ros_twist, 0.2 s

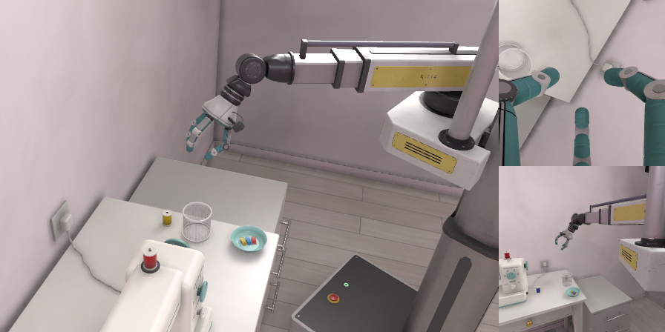R 464 586 1106, 16 59 -79, 73 47 50, 55, tips 0 -36 147, 31 18 146, -31 18 146. Camera -318 1401 1893, 48 -65 -59, -76 -64 8

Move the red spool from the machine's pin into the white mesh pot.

twist: {linear: {x: -0.147, y: 0.181, z: 0.035}, angular: {x: 0.26, y: 0.16, z: -0.22}}
gripper: {position: 0.055}
thumb: {thumb_x: 0.000, thumb_y: 0.000, thumb_z: 0.000}
index: {index_x: 0.000, index_y: 0.000, index_z: 0.000}
middle: {middle_x: 0.000, middle_y: 0.000, middle_z: 0.000}
